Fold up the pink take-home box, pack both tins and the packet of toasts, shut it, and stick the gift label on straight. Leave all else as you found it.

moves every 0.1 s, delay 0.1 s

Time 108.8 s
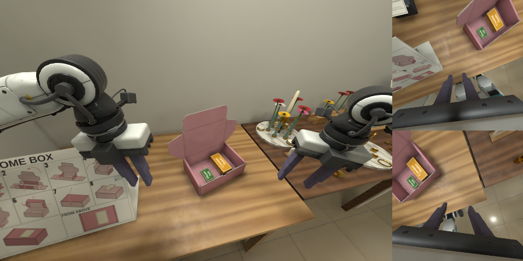C538 R573594308492600503594509466066e632538254 L461581300509600500600491497030e386531275

R500514500e500514500 L500514500e500514500
R500521500e500520500 L500521500e500520500
R500525500e500521499 L500525500e500523500
R500524500e500521499 L500524500e500523500
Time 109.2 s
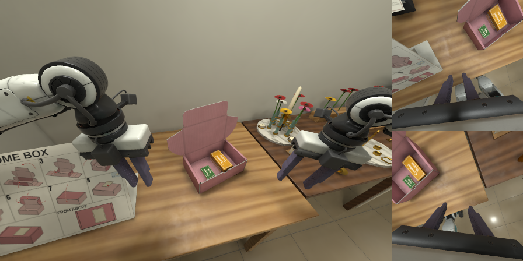C538 R573595308492600503594509466066e632537254 L461582300509600500600491497030e386530275

R500522500e500521500 L500522500e500522500
R500520501e500521500 L500520500e500520500
R500514500e500520501 L500515500e501517500
R500506500e500512501 Le501509500
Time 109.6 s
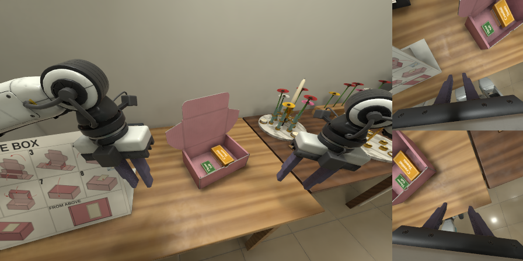C538 R573595308492600503594509466066e632537254 L461582300509600500600491498030e386531275

hold
hold
L500501500
hold
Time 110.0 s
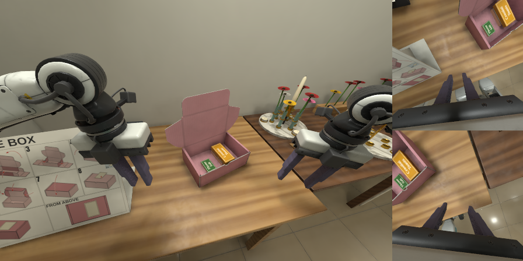C538 R573594308492600503594509466066e632538254 L461580300509600500600491498030e386531275

R499499503500497500474 L501500502500501500510
R494490519502480498500 L506494511501509502500
R489481537504462496500 L511487521502517504500
R486477546505454496500 L514484526503520505500e525485517
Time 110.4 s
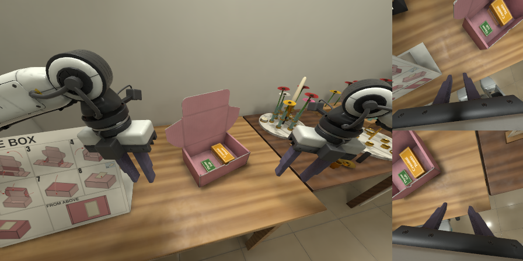C538 R572591314493600503599507486055e631538259 L463579304507600500599493488040e389530277

R485476547506453496500 L514484527503521504500e526479514
R486475546506452496500 L514484526503521504500e526479512
R486476547506452495500 L514484526503520504500e525478509
R485476547506453495500 L514485526504521505500e526477507
